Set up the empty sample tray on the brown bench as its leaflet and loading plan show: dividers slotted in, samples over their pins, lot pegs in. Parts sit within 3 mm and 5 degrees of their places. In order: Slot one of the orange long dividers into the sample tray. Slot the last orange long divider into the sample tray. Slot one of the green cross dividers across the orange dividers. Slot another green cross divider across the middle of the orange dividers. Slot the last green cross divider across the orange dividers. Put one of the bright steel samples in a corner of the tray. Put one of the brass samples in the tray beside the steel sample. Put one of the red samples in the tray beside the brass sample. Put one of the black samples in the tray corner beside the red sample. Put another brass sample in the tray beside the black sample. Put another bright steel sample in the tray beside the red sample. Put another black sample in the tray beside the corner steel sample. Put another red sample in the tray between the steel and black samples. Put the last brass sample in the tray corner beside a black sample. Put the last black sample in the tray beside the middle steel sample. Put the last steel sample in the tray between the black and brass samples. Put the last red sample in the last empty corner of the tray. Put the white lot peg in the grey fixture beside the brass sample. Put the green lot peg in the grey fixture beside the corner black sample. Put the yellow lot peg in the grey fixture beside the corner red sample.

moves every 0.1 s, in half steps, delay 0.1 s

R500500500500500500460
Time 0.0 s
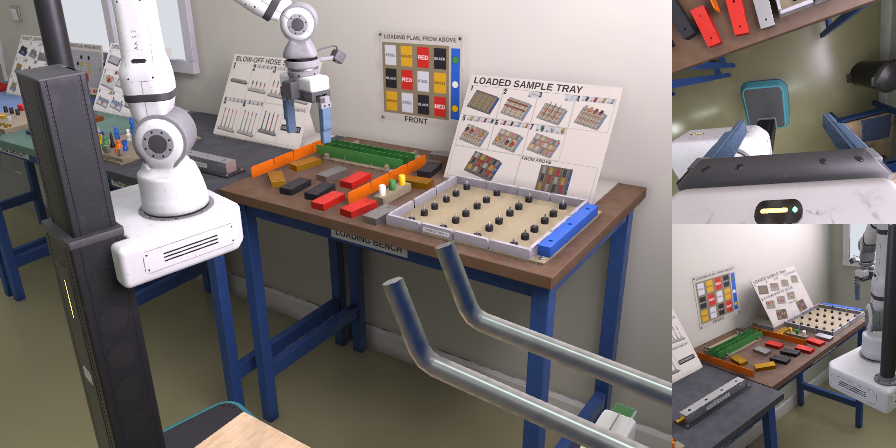C523 R478598602500600500563500422110e396493606

R503494508500500500460
R504482522500500500460
R508468541502498498460
R509456561502494498460
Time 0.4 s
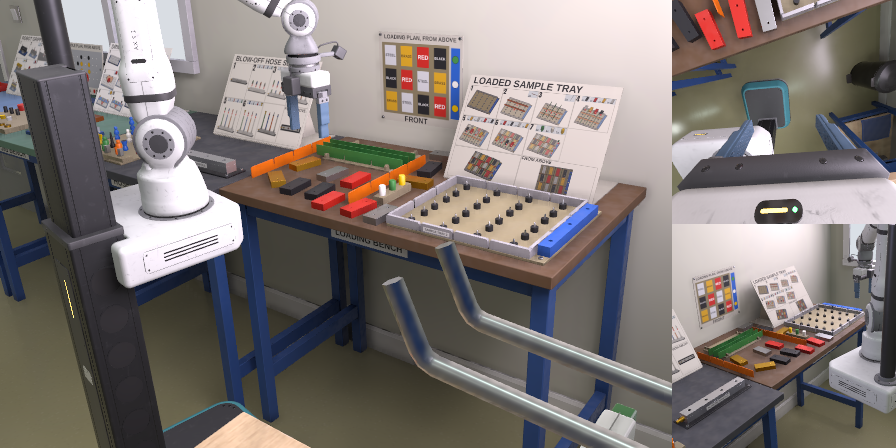C523 R479596605500600500563500422085e396493606

R509448578504492496460
R508448588506492495460
R500450592506492495460
R494454595506492495466
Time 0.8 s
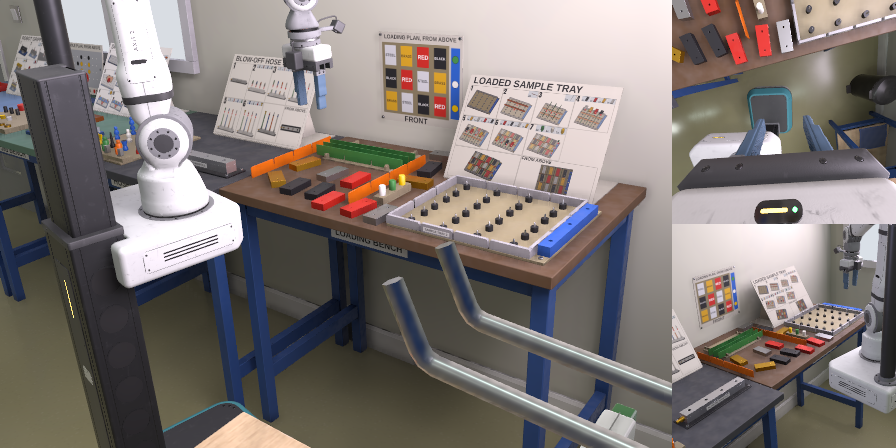C523 R480585622503600503567500426049e392493604

R488458597506492495500
R482462598506492495500
R476470598506490495500
R468476597506490497500
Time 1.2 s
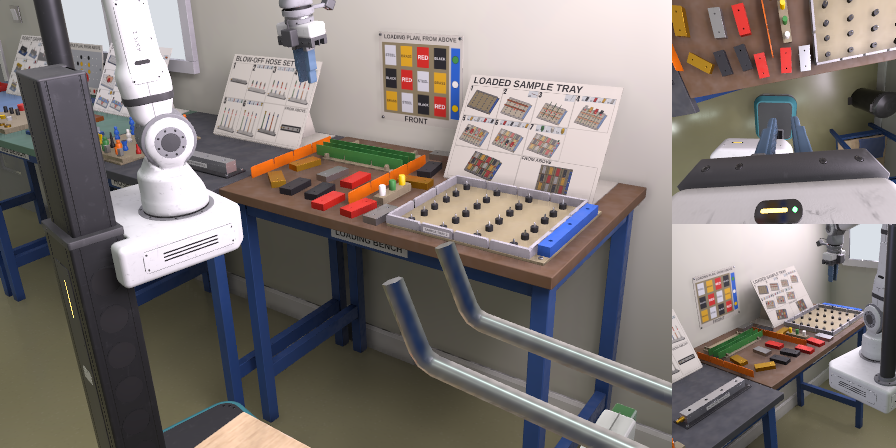C523 R478577641506600505571499430020e391494601

R464480591506492497500
R463486584506492497500
R466492567506494497500
R472496551
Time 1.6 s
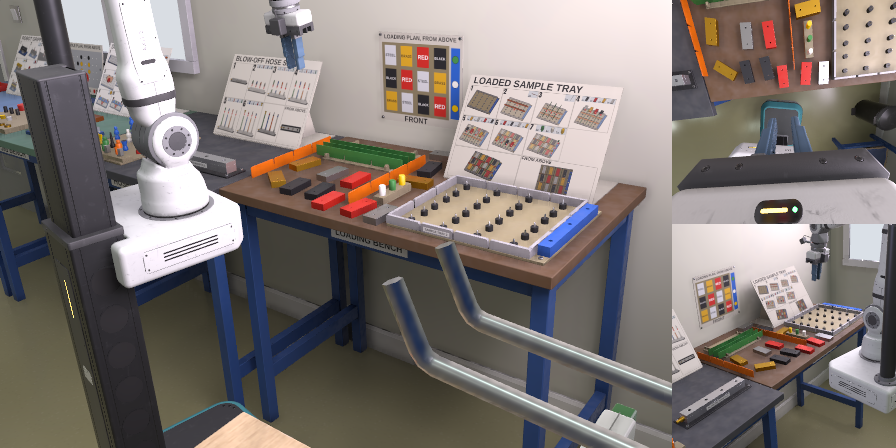C523 R470572663509599509576499435020e393494600

R479498534502498500500
R486500521
R493500513
R497500506
